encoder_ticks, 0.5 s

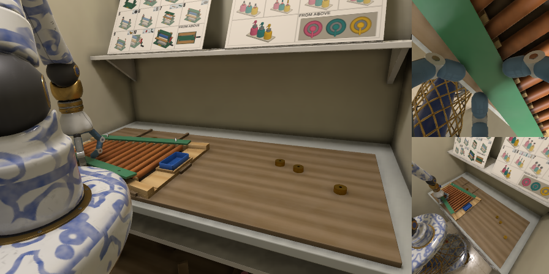R joints -53 29 -14 126 14 27 97, 334 240 852, 0 -1 -100, 37 -93 1, 38, tips 0 -25 132, 28 16 133, -21 11 131. Torso joints 539. Base. Camera -131 -392 1147, 84 43 -32, 44 -90 -5
1440,2378,1892,3477,2204,2359,3157,38,0,-25,132,28,16,133,-21,11,131,539,0,0,2048

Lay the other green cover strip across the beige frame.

1444,2403,1900,3474,2210,2339,3152,23,0,-23,132,25,14,132,-19,12,131,539,0,0,2048
